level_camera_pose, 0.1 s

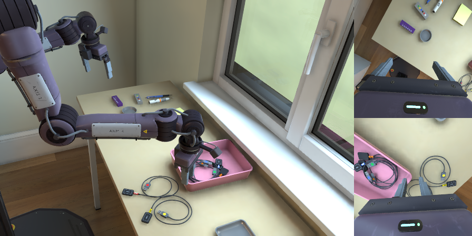R 87 739 755, 4 100 0, -46 2 -89, 32. L -278 607 1193, 14 99 7, 84 -8 -54, 110. Base. Camera 822, 4 56 83, 100 -7 0
R522685439504600500454502411032 L431652548514599507584492446110 B500500500

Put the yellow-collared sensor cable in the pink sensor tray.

R517687432500600500454500411032
